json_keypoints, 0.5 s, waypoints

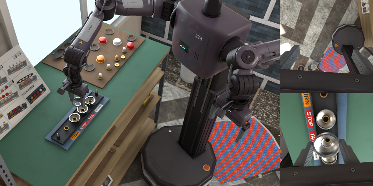R 587 -236 128, 0 1 -100, 41 -91 0, 54. L 335 381 411, 0 0 -100, 0 -100 0, 110. Base. Camera 983 673 1247, -44 -51 -74, -79 61 5
{"right": {"points": [586.7, -236.2, 248.4, 571.9, -202.1, 128.5, 602.2, -269.1, 128.3]}, "left": {"points": [335.2, 380.7, 530.5, 335.4, 315.6, 410.6, 335.4, 445.6, 410.5]}, "base": [0.0, 0.0, 0.000]}

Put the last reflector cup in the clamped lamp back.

{"right": {"points": [594.0, -232.5, 245.2, 579.5, -201.4, 125.3, 607.4, -263.2, 125.1]}, "left": {"points": [344.3, 385.1, 527.0, 343.8, 319.8, 407.1, 343.7, 449.8, 406.8]}, "base": [77.8, 34.1, 0.000]}
